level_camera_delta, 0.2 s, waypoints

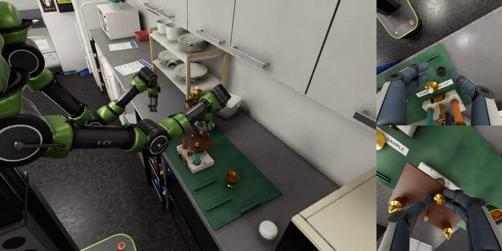R 58 697 824, 0 100 0, 92 0 -38, 19, tips 0 -20 145, 12 16 146, -12 15 146. L -195 714 1075, 0 100 0, 9 0 100, 39, tips 0 28 145, 12 -28 147, -12 -28 146. Base. Camera 1856, 0 62 78, 100 1 0

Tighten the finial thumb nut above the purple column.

R500500500499505500482t500509497i500492497m500490497 L500500500500500500501t500500500i500500500m500500500 B500500500
